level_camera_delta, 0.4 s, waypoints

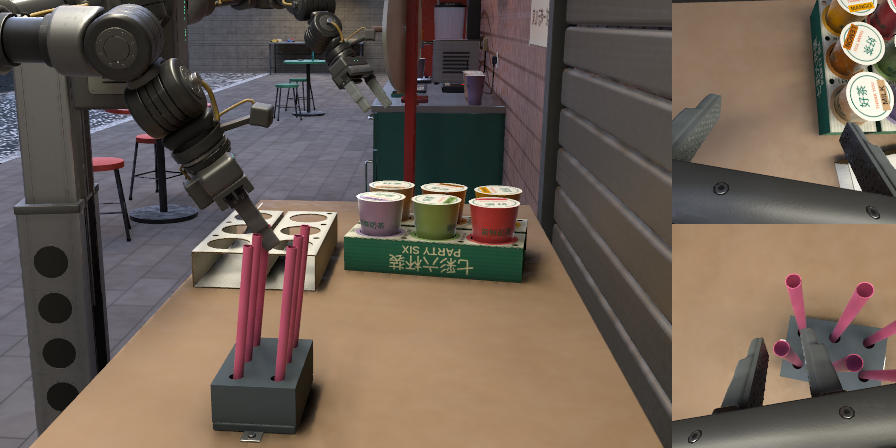R -90 260 998, 52 83 18, 26 4 -97, 30. L 90 182 1873, 58 76 -30, -45 -1 -89, 104. Base. Camera 469, 0 24 97, 100 0 0

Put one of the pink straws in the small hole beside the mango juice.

R500498500500500500480 B500500500
